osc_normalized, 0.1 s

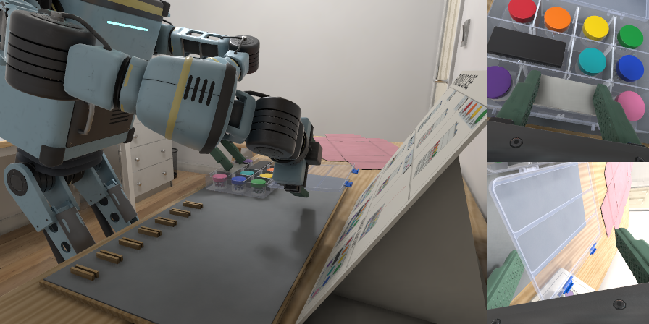R 631 -148 83, 14 86 -50, 3 50 87, 95. L 445 -43 53, 71 -11 -69, -15 -99 0, 56. Base. Camera 698 -790 265, -28 92 -26, 96 29 0

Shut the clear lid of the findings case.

[-0.017, -0.002, 0.025, -0.009, -0.086, 0.048, -0.64, 0.000, 0.000, 0.000, 0.000, 0.000, 0.000, -0.02, 0.000, 0.000, 0.000]
